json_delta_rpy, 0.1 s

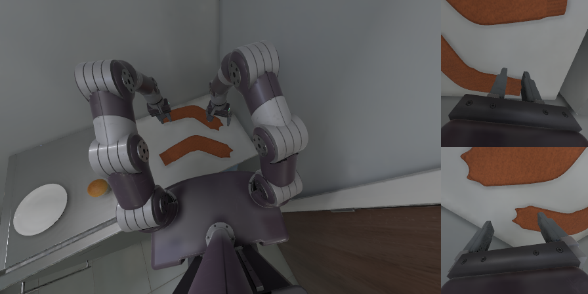R 457 -86 272, 0 1 -100, 41 91 1, 94. L 517 190 269, -1 1 -100, -15 99 1, 32. Base. Camera 10 -14 919, 41 -7 -91, -18 -98 0

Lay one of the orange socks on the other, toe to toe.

{"right": {"position": {"x": -0.7, "y": -0.2, "z": 0.4}}, "left": {"position": {"x": -0.7, "y": -0.2, "z": 0.5}}, "base": {"forward": 4.8, "left": -4.2, "turn_left": -0.6}}
